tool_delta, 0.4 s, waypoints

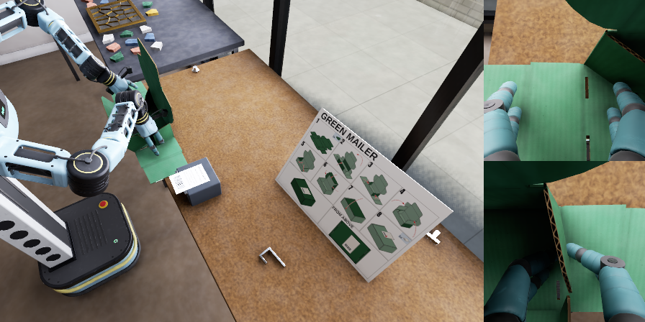R -333 828 737, 13 99 10, 49 2 -87, 0, tips 17 -4 129, 19 8 130, -19 49 131, -19 -28 132. L -463 822 989, 44 86 25, 50 0 -87, 112, tips 19 67 131, 19 -66 131, -19 -66 131, -19 66 131. Base. Camera 1629, 0 79 61, 100 1 0

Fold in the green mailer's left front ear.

R500503514498499500500t501518491i500463472m500500500r500503501 L469420478506491500500t500500500i500500500m500500500r500500500 B500500500
